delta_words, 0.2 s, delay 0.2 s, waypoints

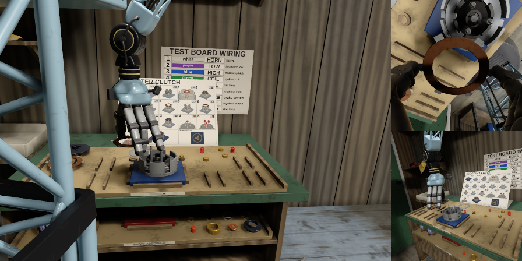R -179 268 812, 1 100 -1, 61 -1 -79, 116, tips 0 -72 176, 30 114 166, 0 67 178, -30 106 171. Camera 405, 1 28 96, 100 -4 0

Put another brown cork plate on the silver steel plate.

R right 72 down 12 away 21 ccw 3 close 14t500504501i500501500m500494500r500500500
